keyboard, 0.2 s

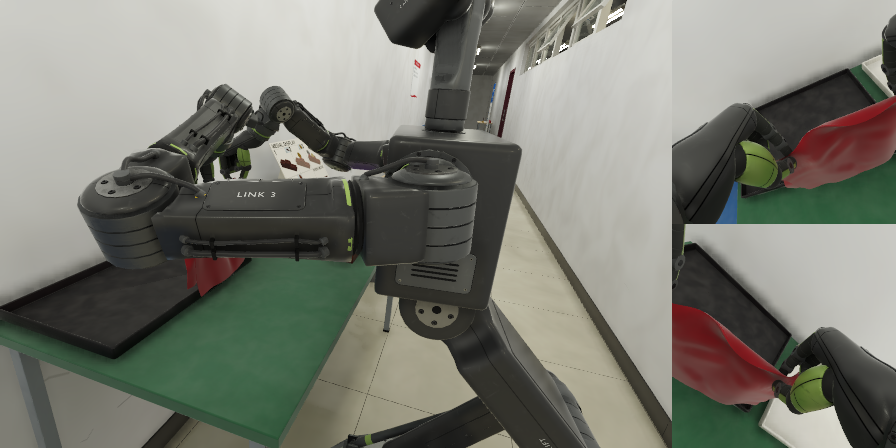R -239 216 876, 0 100 4, -98 -1 21, 0, tips 16 40 122, 17 55 124, 7 45 63, -10 43 56, -22 42 51. L -273 215 715, 4 98 21, 98 0 -20, 0, tips 16 -39 123, 16 -54 125, 7 -44 67, -10 -42 59, -22 -41 53. Base. Camera 1235, 2 33 94, 100 -6 0

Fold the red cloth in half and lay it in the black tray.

-
